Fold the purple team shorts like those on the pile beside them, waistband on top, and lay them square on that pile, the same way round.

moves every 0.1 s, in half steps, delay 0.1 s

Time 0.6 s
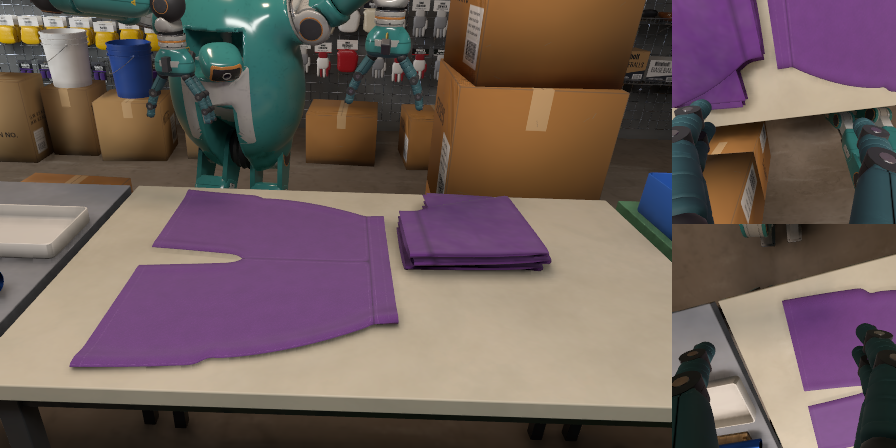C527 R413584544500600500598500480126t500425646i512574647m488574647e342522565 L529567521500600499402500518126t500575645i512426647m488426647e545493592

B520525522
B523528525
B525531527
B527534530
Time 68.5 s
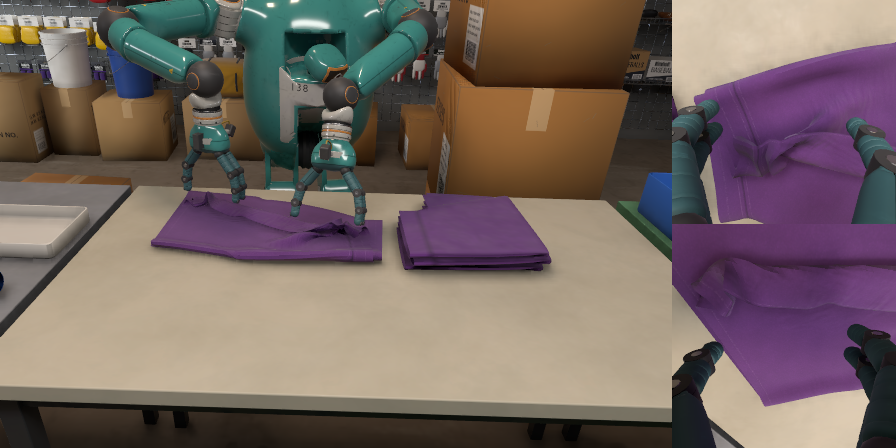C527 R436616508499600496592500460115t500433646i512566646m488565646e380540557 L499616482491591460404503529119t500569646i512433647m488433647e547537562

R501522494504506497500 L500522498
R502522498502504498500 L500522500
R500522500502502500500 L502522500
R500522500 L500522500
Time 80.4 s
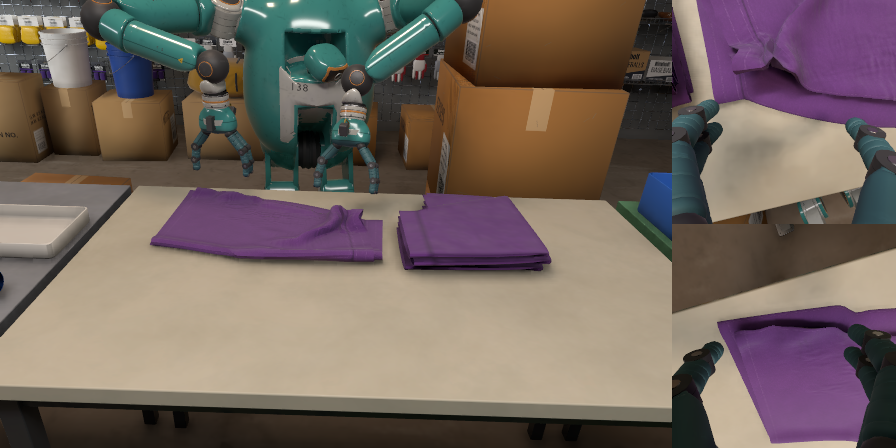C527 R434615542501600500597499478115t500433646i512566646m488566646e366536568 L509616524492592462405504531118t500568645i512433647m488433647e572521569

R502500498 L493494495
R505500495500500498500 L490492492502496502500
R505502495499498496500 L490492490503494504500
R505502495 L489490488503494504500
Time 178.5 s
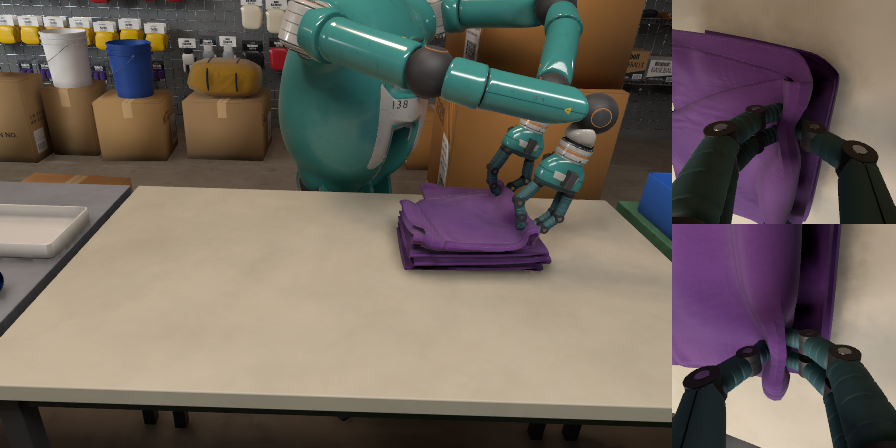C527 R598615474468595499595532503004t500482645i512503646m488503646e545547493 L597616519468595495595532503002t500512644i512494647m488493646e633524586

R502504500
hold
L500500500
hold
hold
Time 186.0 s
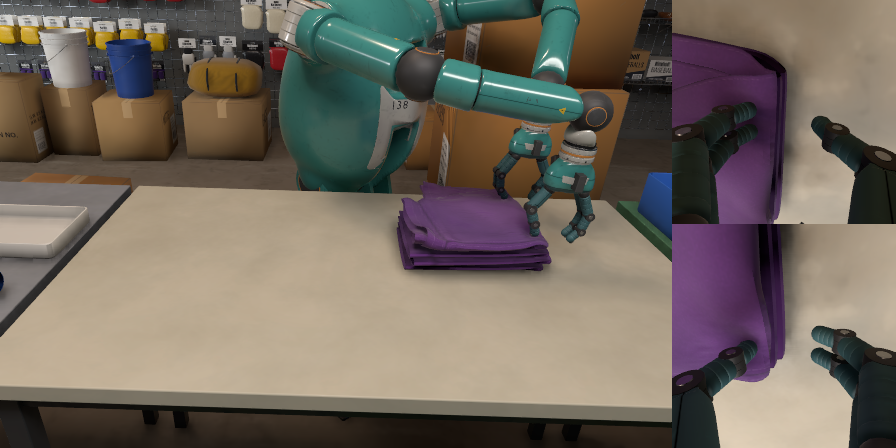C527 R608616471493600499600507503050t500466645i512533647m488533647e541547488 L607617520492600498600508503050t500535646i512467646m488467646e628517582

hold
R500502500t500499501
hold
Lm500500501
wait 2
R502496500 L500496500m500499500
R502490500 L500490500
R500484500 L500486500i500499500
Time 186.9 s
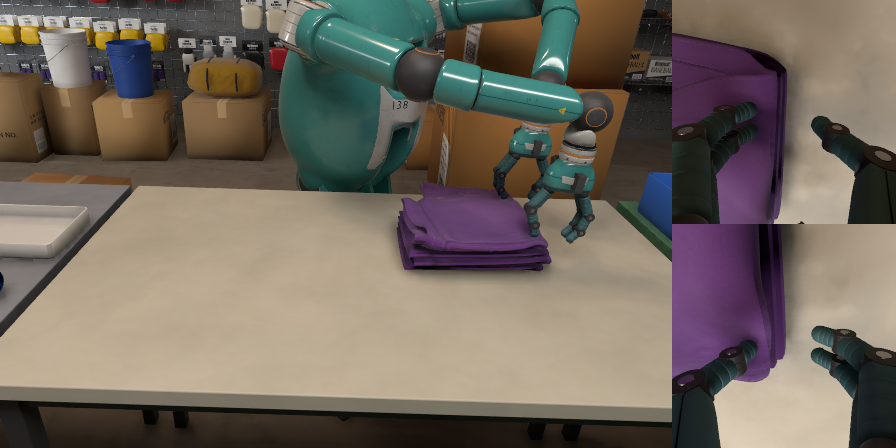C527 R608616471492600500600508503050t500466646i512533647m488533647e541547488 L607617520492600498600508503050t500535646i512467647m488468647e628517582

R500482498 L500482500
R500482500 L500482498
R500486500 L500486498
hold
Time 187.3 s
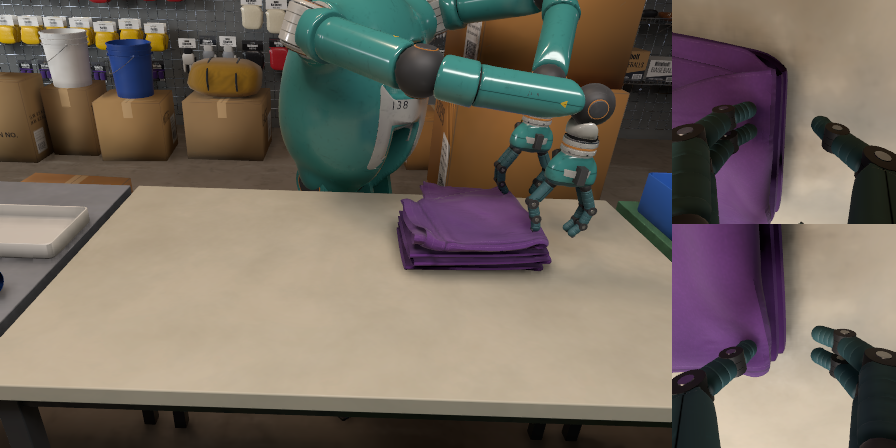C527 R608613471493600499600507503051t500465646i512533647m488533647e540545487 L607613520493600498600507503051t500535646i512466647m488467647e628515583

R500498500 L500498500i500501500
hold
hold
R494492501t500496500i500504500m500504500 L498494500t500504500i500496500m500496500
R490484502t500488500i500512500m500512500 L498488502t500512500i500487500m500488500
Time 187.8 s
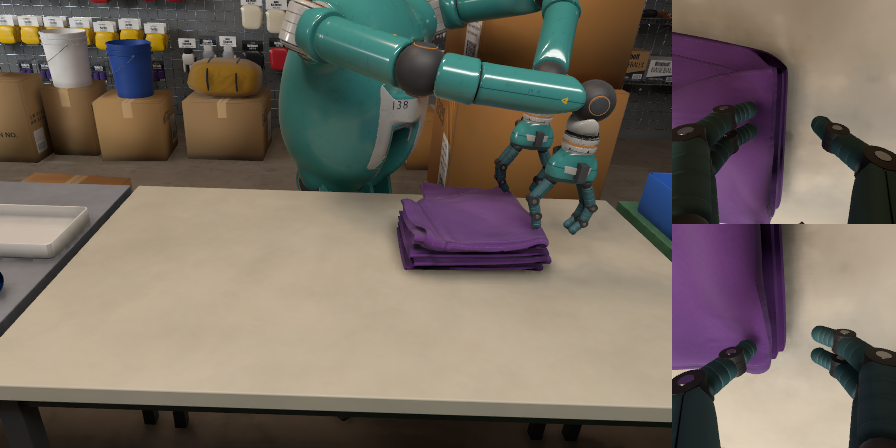C527 R608612471493600499600507503051t500465646i512533647m488533647e540545487 L607612520493600498600507503051t500535646i512467647m488467647e628514583

R486478503t500480500i500520500m500520500 L496484503t500520500i500479500m500480500
R484476503t500476500i500525500m500525500 L494482503t500525500i500475500m500475500
R482474503t500473499i500525499m500527499 L494478503t500527499i500474499m500473499
R478472502t500477499i500521500m500522499 L493476504t500523499i500479499m500478499
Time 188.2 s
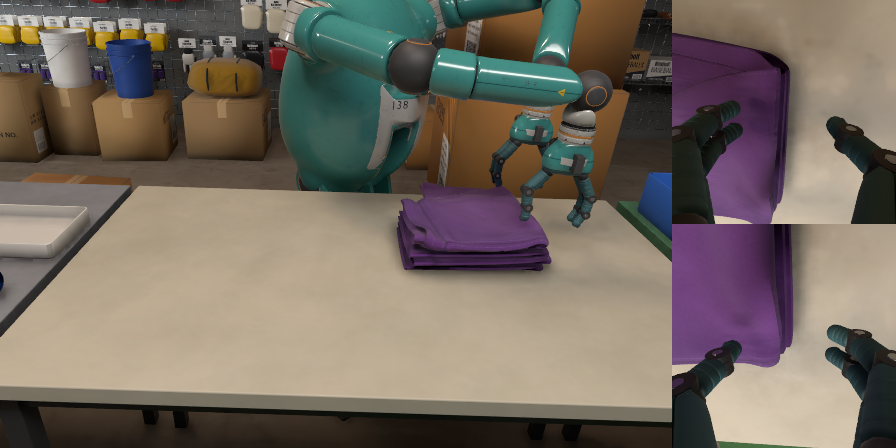C527 R605607472493600499600507503088t500447646i512552647m488552647e536542484 L606609520493600498600507503088t500553646i512448648m488448648e628512584

R474472503t500487499 L491474504t500513499i500486499
R471472506t500495500i500507500 L490474502
R469472506t500499500 L489474504502500498500t500501500
R466472505502500498500 L489472504
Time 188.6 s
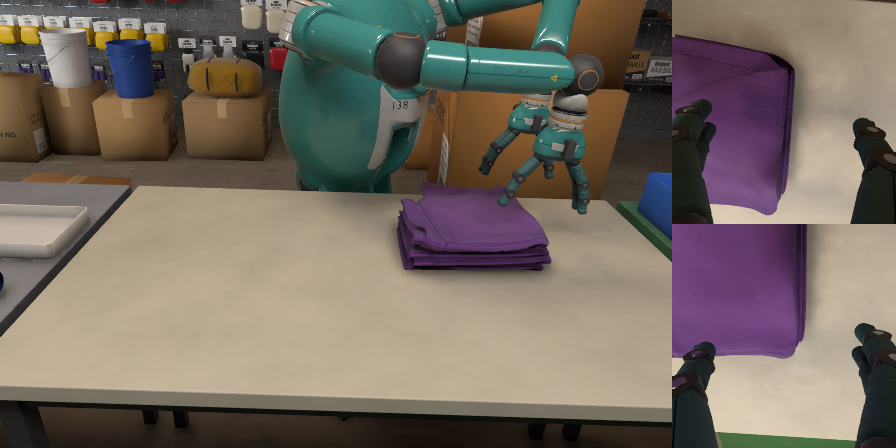C527 R600601473493600499600507503126t500425646i512573647m488574646e530539479 L604603521493600497600507503126t500575645i512426647m488426646e628508585

R464470505 L487472505
R460470506e459478479 L485472505
R460468506500500498500 L483470505502500498500
R458468506 L483472507
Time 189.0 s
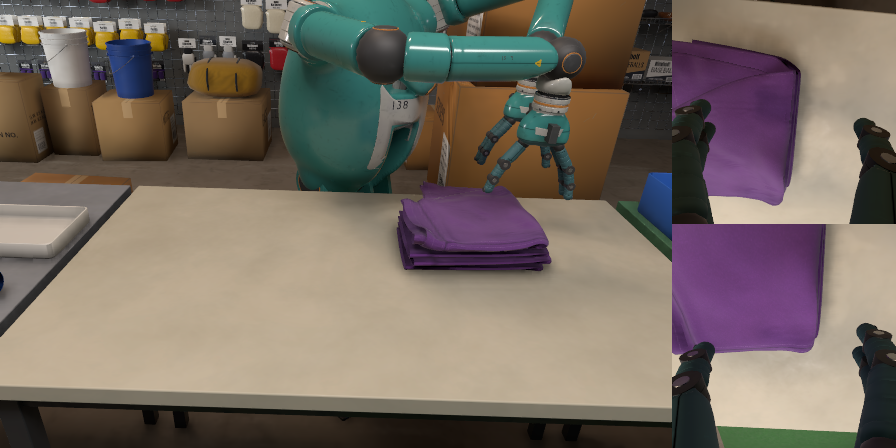C527 R592594474494600500600506503126t500425646i512574647m488574646e521536474 L601597522494600498600506503126t500576645i512425647m488426646e627504586

R454472507502500500500 L481472506
R456472505502500500500 L481472506500500498500
R454472505 L479472506
R452472505500500498500 L477472509502500498500
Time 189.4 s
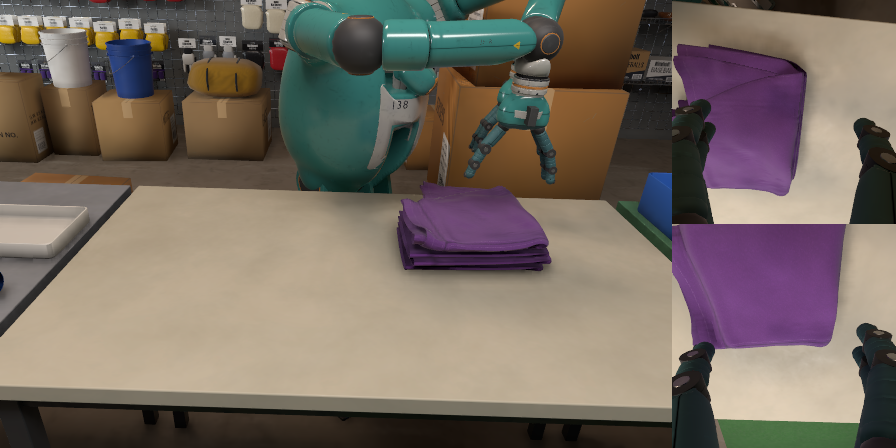C527 R582588475496600500600504503126t500425646i512574647m488574646e510532470 L597591523496600498600504503126t500576645i512425647m488426646e625499587

R452472505 L477472509
R452476505 L475474507502502498500
R452478505502500500500 L477476507
R452480505502500498500 L475478507502500498500
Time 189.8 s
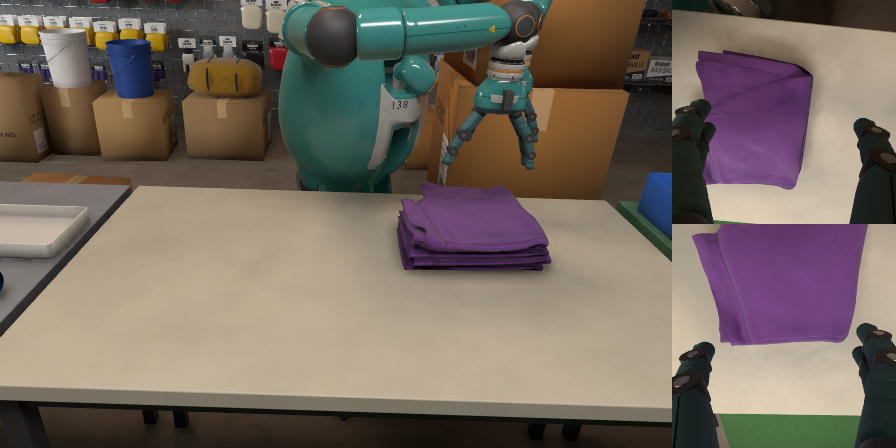C527 R572582476497600499600503503126t500425646i512574647m488574646e500529467 L592584525497600499600503503126t500576645i512425647m488426646e622494588

R452482505 L475478507
R452484505 L475480507502500498500
R454486505500500500500 L477482507
R456488505500500498500e453482501 L479482506
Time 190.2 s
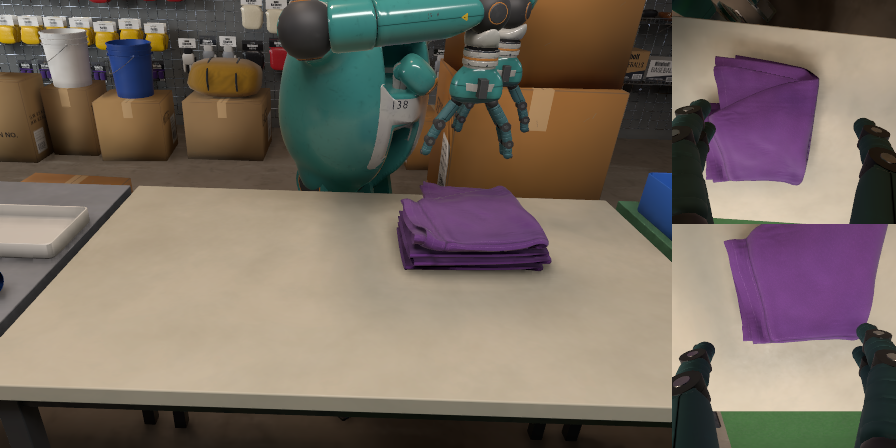C527 R561577478499600500600501503126t500425646i512574647m488574646e489526466 L587580527499600500600501503126t500576645i512425647m488426646e619490587

R460490504 L479484506500500498500
R462492503502500500500 L479488506
R466492503 L481488506
R468496502 L485490505502500500500
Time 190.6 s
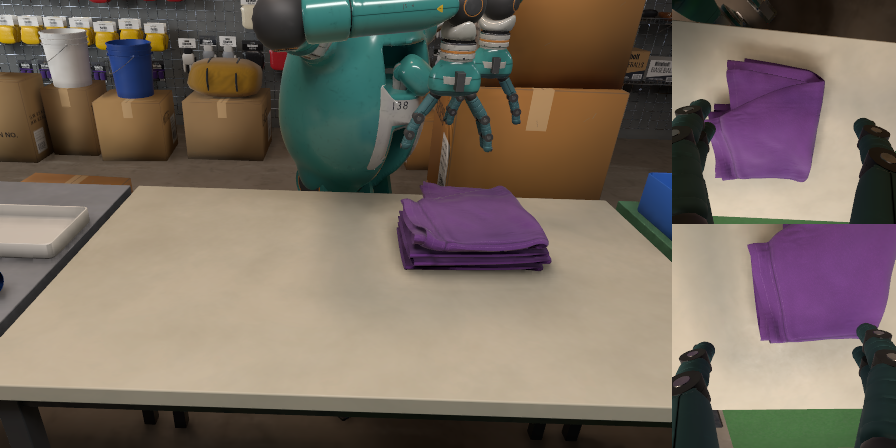C527 R552575479500600500600500503126t500425646i512574647m488574646e479523467 L582576528500600500600500503126t500576645i512425647m488426646e616487587

R472498503500500500500 L486492503
R478498502 L488494502
R488498500 L492496502
hold
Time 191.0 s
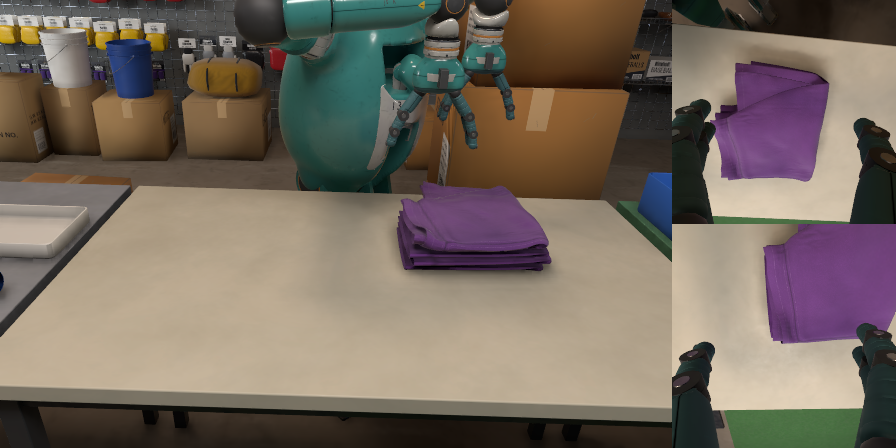C527 R546574479500600500600500503126t500425646i512574647m488574646e472522468 L579574529500600501600499503126t500576645i512425647m488426646e615485587

hold
hold
hold
hold
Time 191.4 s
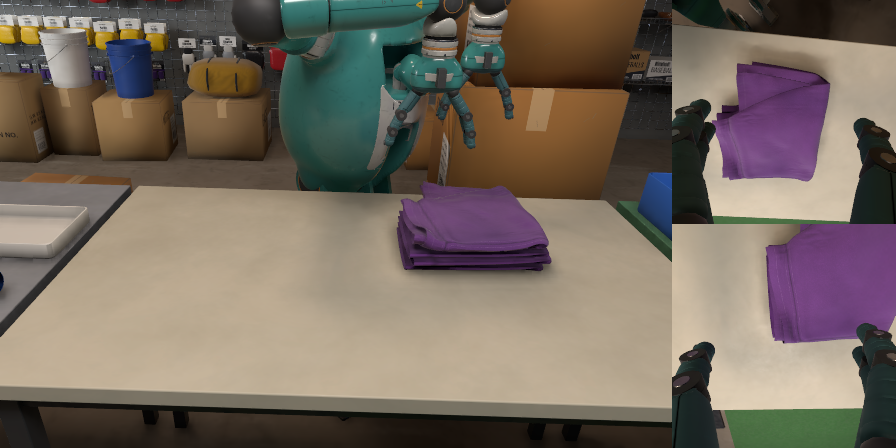C527 R546574479500600500600500503126t500425646i512574647m488574646e472522468 L578574529500600501600500503126t500576645i512425647m488426646e615485587

hold
hold
hold
hold
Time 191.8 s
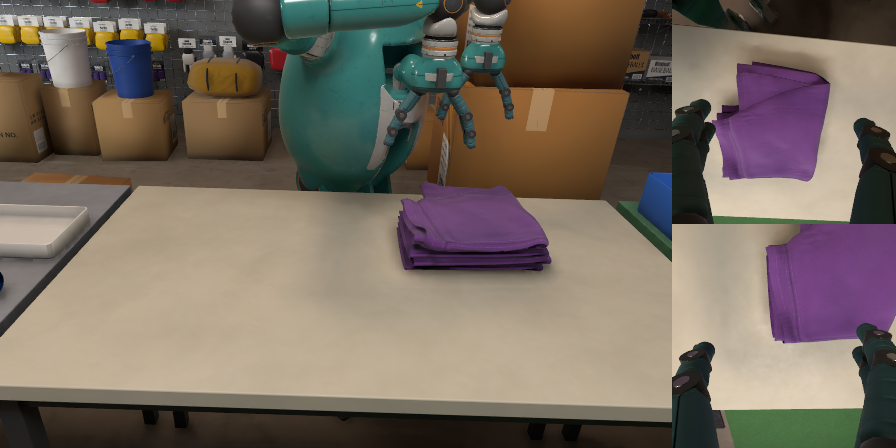C527 R546574479500600500600500503126t500425646i512574647m488574646e472522468 L578574529500600501600500503126t500576645i512425647m488426646e615485587

hold
hold
hold
hold
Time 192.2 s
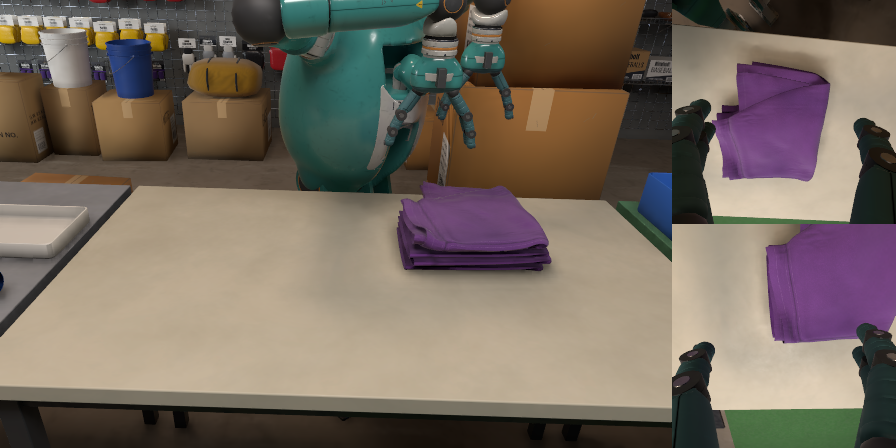C527 R546574479500600500600500503126t500425646i512574647m488574646e472522468 L578574529500600501600500503126t500576645i512425647m488426646e615485587

done
